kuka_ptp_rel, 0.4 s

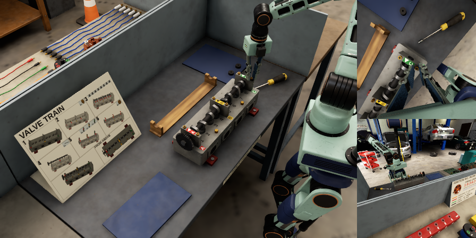R joints 97 47 83 124 -54 63 -108, 346 -211 171, 0 1 -100, -84 -54 0, 16. Torso joints 435. Base. Camera 227 1024 1140, 24 -65 -72, -94 -34 0

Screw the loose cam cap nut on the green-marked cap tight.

PTP_REL {A1 0.14, A2 0.11, A3 0.00, A4 -0.11, A5 -0.03, A6 0.04, A7 -0.53}
GRIP(0.4)
